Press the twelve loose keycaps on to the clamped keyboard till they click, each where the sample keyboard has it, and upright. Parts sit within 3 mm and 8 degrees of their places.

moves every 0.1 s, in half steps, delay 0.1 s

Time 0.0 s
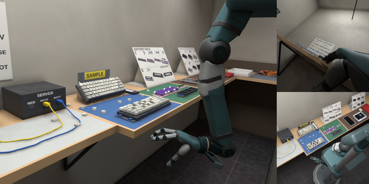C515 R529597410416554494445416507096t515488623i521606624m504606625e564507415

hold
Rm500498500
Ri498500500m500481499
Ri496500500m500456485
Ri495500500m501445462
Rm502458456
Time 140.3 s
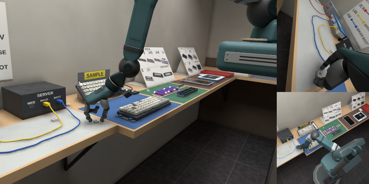C515 R466576427498599515400500490016t515525624i515568625m507543574e522439422

R503500510446576509500
R506502511447574516500
R507504510448572525500
R510506507449566532500
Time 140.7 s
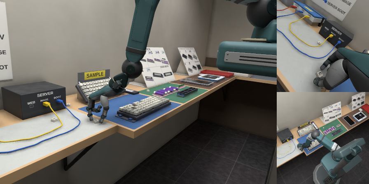C515 R466576427488597478410500545016t515525624i515568625m507543574e522440426

R510508507452556536500
R510508507460544536500
R509508506470530530500
R507506502480518523500
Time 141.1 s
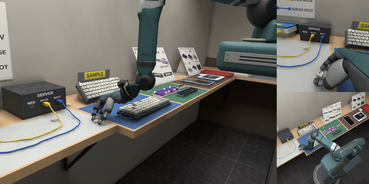C515 R467577428454579459434500575016t515525624i515568625m507543574e520448428

R503504500490510513500
hold
hold
R503502500498504507500t500505500i500495500
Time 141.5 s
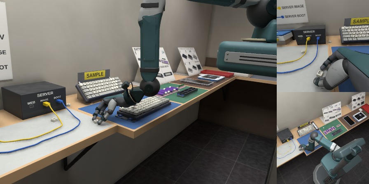C515 R468577428445572457439501579016t515525624i515568625m507543574e519453428

R506502501494506512500
R504502502494506509500t500505500i501494500
R501500502t500504500i501494500
R500500500500500500500t500504500i501495500
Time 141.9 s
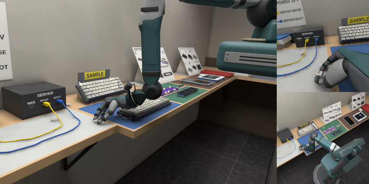C515 R468577428440567457442500581008t516530624i516563626m507543574e518456429

Rt499504500i500494500
Rt499500500i500497500
R500500500502500499500t500501499i500498499m500500499
R500500500507494490500m500500498
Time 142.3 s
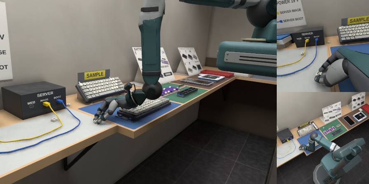C515 R468577428440567457441500581005t515531625i516559626m507543574e518456429

R497498500517486479500
R493496498525476471500
R490496497532468466500
R490496497536462465500
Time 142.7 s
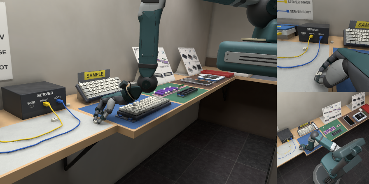C515 R468577428457581461431499573005t517531624i516559625m507544572e520450428

R493496498537456469500
R495498496538454474500
R494498495536452478500
R495498494537450482500t497501500m500500499
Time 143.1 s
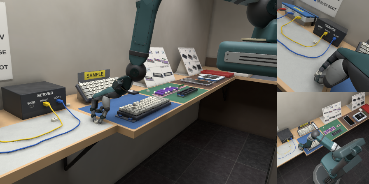C515 R467577428487596477411499546005t517531624i516559625m507544572e522442427

R495500494536448488500
R497500492537448492500
R498500491536448495500
R500500493536450498500
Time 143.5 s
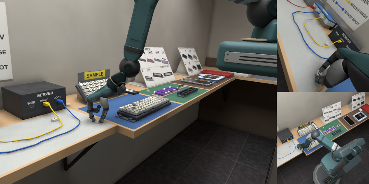C515 R467576427500600502400500509006t515531624i516559625m507544572e522440425

R502502493534454502500
R502502493526464505500t501502500
R505498496518476504500
R514478512506494501500
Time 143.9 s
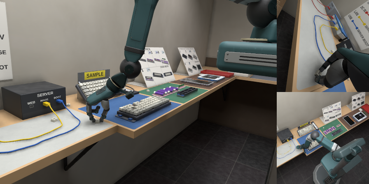C515 R467576427494597524402499479006t514531624i516559625m507544572e522440422

R529456528496512498500
R553448553486530498500
R573452572480544497500
R586460586477554500500
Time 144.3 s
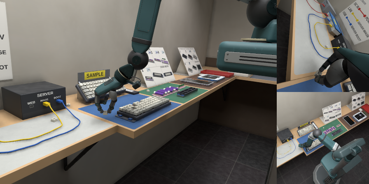C515 R474569433497598521401500487005t515531625i516559625m507544572e526432426

R591464592477558503500
R592470591478558504500
R586480586479556506500
R567498567485544504500
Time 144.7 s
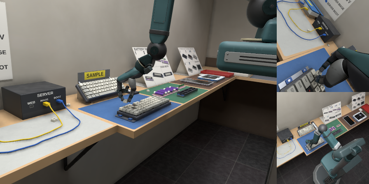C515 R495560452500600503406499533005t515531625i516559625m507544572e536422438

R546514548490530503500
R525514526496516501500
hold
hold
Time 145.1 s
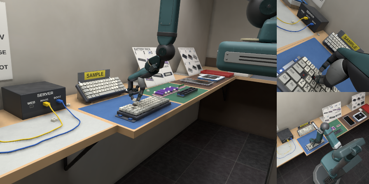C515 R502562459498600496413500550005t515531625i516559625m507544572e539422446

hold
hold
hold
R499512506497508502500
R499522508492514506500
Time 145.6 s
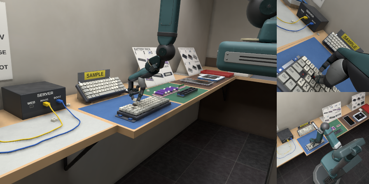C515 R503562460498600496413500550005t515531625i516559625m507544572e539422446

R498524507494512505500
R500522503497506502500
R500514500
hold
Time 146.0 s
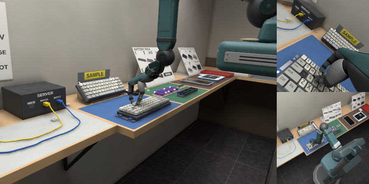C515 R502567461495600492418500557005t515531625i516559625m507544572e537427448

hold
hold
Rt501501500i500499500
Rt500499500i500499500
Rt500498500i500502500
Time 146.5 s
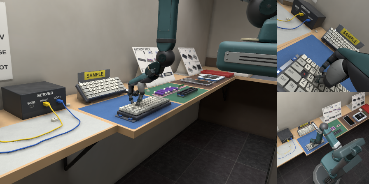C515 R502568461495600492418500557006t515531625i516559626m507544572e536428449

Rt500496500i500504500
hold
Rt500499500i499504500m500500501
Rt500501500m500500502
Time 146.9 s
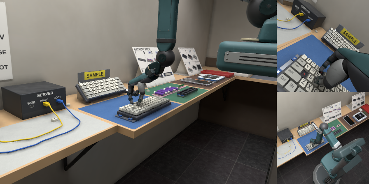C515 R502568461495600492418500557011t515527625i516563626m507544572e536428449

hold
R500498500i500501500
R500494500
R500492500m499500501
hold
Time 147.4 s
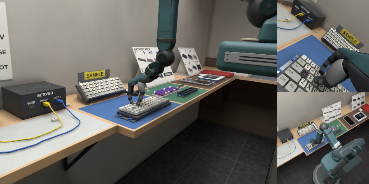C515 R502567461495600492418500557011t515529625i515564625m507544574e537427448

hold
hold
R495496504506498508500
R488492507511498517500
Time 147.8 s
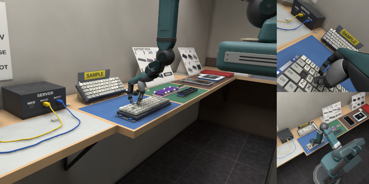C515 R502566461494600493418499557011t515529625i515565625m506544574e537426448

R488496507511498517500
R491502504509498511500
R497508502505498506500
R498514501
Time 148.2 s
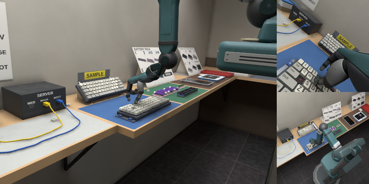C515 R500566462484599499417487555011t515529625i515565625m506544574e535429449

R498518501
R501520502
R501520502
R498516501
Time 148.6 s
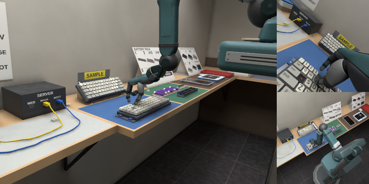C515 R500567462483599500417486555010t515530624i515565625m506544574e534432450

R497498502
R497482502
R500480500
hold
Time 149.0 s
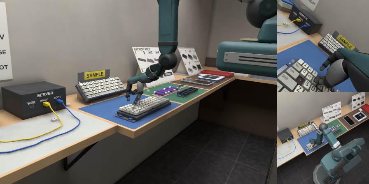C515 R499565463484599500417486555010t515529625i515565625m506544574e535430449

hold
R498500501
R501496504499502498500t501497500i500504500
R504486522493508490500
